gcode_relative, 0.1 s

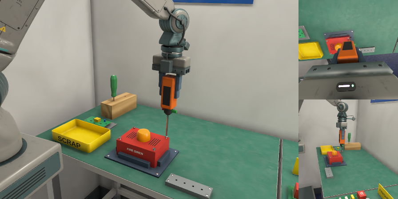R 439 -343 234, 0 0 -100, -13 -99 0, 42. Base. Camera -272 -551 486, 87 34 -35, 38 -93 4

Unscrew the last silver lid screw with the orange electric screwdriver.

G91 G1 X0.0 Y0.0 Z3.3 A0.0 B0.0 C0.0 S31.7
